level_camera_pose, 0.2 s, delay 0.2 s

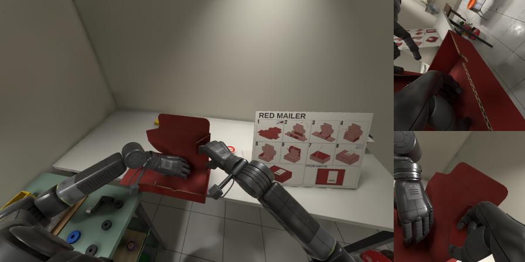R 21 440 362, -31 84 45, -45 -55 70, 20, tips 15 21 125, 15 70 125, 6 43 74, -10 40 66, -22 39 59. L -93 552 363, 9 93 36, -99 4 15, 47, tips 14 -16 124, 21 -78 125, 4 -77 125, -12 -79 122, -28 -81 109. Base. Head 22 38. Camera 1391, -1 64 77, 100 1 0
R505610340469584545455445570020t500500500i500500500m500500500r500500500l500500500 L477638341509593536401504515047t500500500i500500500m500500500r500500500l500500500 B500500500 E500500

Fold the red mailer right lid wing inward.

R502611349473583549459444572022t500501500i500504501m500501500r500501499l501500499 L477640341509593536401504515043t503497501i501501501m500499500l500499500
